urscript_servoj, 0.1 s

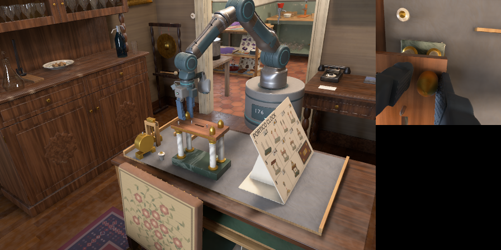R joints 16 42 81 0 57 -93, 648 -171 235, 0 0 -100, -98 22 0, 35. Torso joints 299. Base. Camera 1615 543 796, -71 -54 -45, -58 82 -6
servoj([0.2712, 0.7374, 1.4138, 0.0041, 0.9883, -1.6255])
rq_move(156)
set_torso([0.299])
set_base([0.000, 0.000, 0.0000])

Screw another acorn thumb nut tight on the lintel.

servoj([0.2781, 0.7467, 1.3973, 0.0036, 0.9981, -1.9738])
set_base([0.000, 0.000, -0.0002])
